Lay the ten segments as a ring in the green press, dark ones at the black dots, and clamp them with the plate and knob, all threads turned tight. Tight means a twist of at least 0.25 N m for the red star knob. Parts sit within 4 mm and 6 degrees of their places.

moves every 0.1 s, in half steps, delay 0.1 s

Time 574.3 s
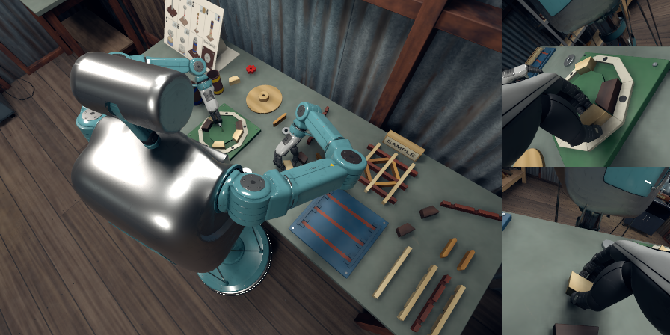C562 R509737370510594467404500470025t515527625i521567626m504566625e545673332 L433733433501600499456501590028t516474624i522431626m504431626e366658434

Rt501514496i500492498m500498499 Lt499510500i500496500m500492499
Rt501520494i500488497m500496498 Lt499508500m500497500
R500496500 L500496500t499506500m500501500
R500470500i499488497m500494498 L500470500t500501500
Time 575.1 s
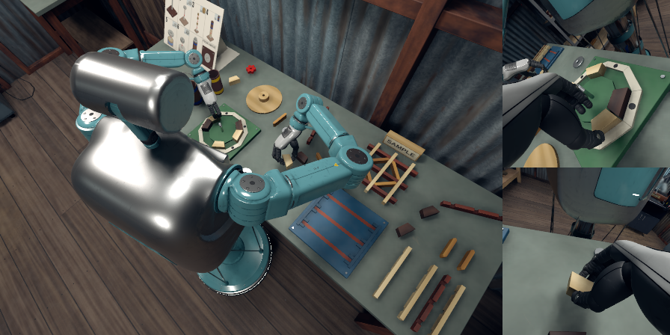C562 R508724371509594468403501475023t515529624i521566626m504567625e547669331 L434723435501600499449501586041t515482624i522426626m504425625e362653434

R477470526509534496500e511484490 L508490529500460500500
R475488529509536496500e509490489 L510496527500460500500
R473498528509536496500e505496491 L508500526500462500500
R473500528508538498500 L508500526500462500500
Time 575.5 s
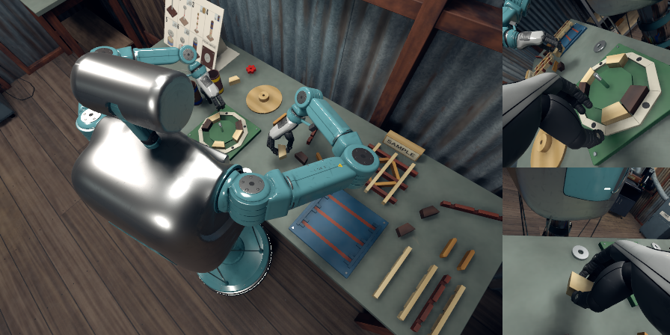C562 R503718377506596472400506499023t515529624i521566626m504567625e549665329 L436720441501600499426501568041t515481624i522426626m504426625e359651434

R475500527508538498500 L508500526500460500500
R476500528508536498500 L508500526500460500500
R475500529508536498500 L510500527500462500500
R475500529508538498500 L508500529500462500500e496486500
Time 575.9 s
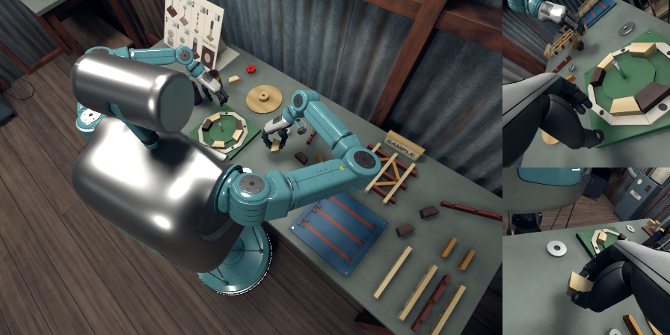C562 R497718383501597477404507527023t515529624i521567626m504567625e550665327 L437720446500600499410501544041t515481624i522426626m504426625e355650433

R475500527505538499500 L508500529500460500500
R475500527505536499500 L508500526502460501500
R473500528507536500500 L508500526502462501500
R473500528506538501500 L507500527500462500500
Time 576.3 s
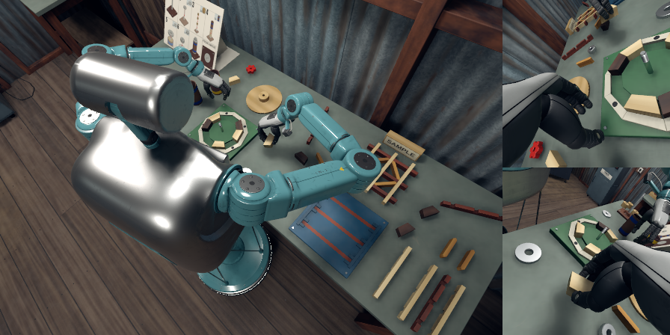C562 R492718390496598482415507552023t515529624i521567626m504567625e550666326 L439720452500600499401500516041t515481624i522426626m504426625e355647433

R475500527504538500500 L510500527500460500500
R475500527504538500500 L510500527500460500500
R475500529504538500500 L510498527500462500500e516470505
R473500528503536502500 L508500526500462500500e520470505
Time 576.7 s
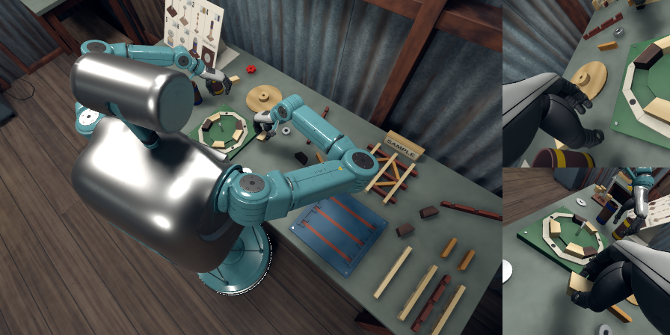C562 R486718396492599487433504574023t515529624i521567626m504567625e549667327 L441720458500600499401500487041t515481624i522426626m504426625e355644433

R473498528504538505500 L510500527500460500500e519476504
R473498528502538504500 L510500527500460500500e508500502
R473500528502538504500 L510500527500460500500
R475500529502538504500 L507500527500460500500
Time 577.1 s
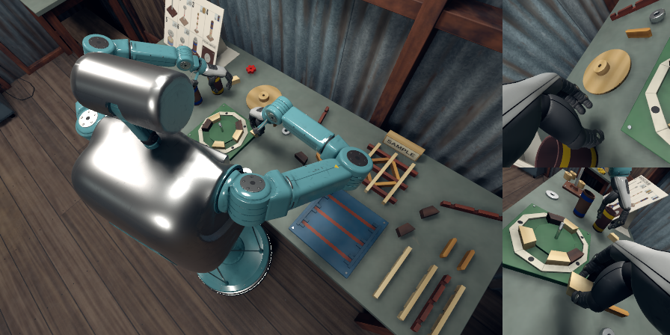C562 R480718402487599492456502590023t515529624i521567626m504567625e547670330 L443720463500600499409500459041t515481624i522426626m504426625e359640434

R476500528502538504500e479516523 L507498527500460500500
R475500527501538503500 L510500527500460500500
R473500528500538504500 L510500527503460499500
R473500528500538507500 L507502527502460501500
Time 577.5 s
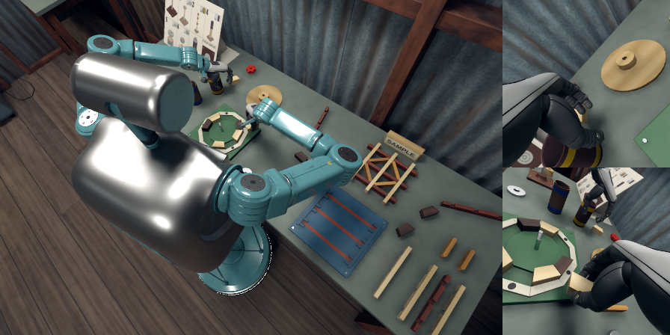C562 R474718409482598497486500599023t515529624i521567626m504567625e541675337 L445720470500600500427500432041t515481624i522426626m504426625e363643435

R473500528500538507500 L510500527500460500500
R476500528499536506500 L510500527500460500500
R476502528499536506500 L510502527500460500500
R473502528500538507500 L510502527500460500500
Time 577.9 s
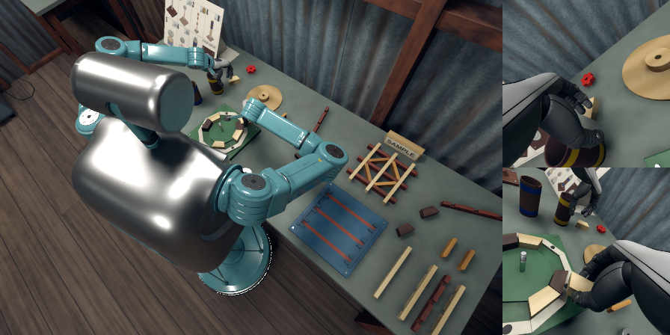C562 R468718416477597502513501599023t515529624i521567626m504567625e533681343 L447720476500600500450500413041t515481624i522426626m504426625e369645436

R473504528499538506500 L508504526500462500500
R473506528498536508500 L508504526500462500500
R473508528498536508500e454514530 L507506527502460501500e544504501
R475512527497536510500e453512528 L510508527502460501500
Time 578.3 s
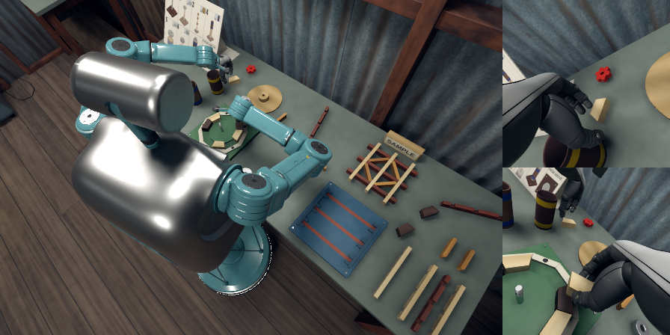C562 R462719422472596508539504592023t515529624i521567626m504567625e523685350 L448722482500600499477500403041t515481624i522426626m504426625e377647436

R476512528497536510500 L510506527502462501500
R475514529497536510500 L508508526500462500500
R473514528497534510500t503517495i500487496m501493497 L508508526500460500500
R478512524497530510500 L510510527500460500500
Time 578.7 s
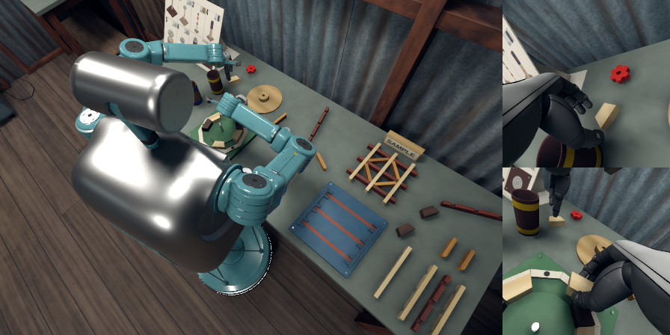C562 R458722427469594512559510580023t515529624i521567626m504567625e514688354 L450723487500600500502500400041t515481624i522426626m504426625e385649436

R484508518498524508500 L510508527502462501500
R490506508498512503500 L508506521502468501500
L507504516501476498500
L502504508501486498500
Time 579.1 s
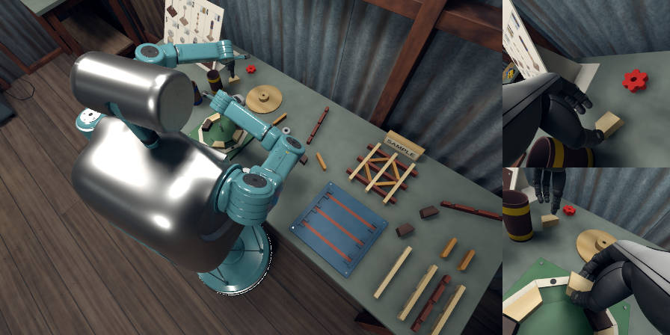C562 R454723431466593514569514571022t516529624i522566625m505566625e506689357 L452724492500600500530500405041t515481624i522426626m504426625e399653433

L501502503
hold
hold
R502516501501500498500 L502530501
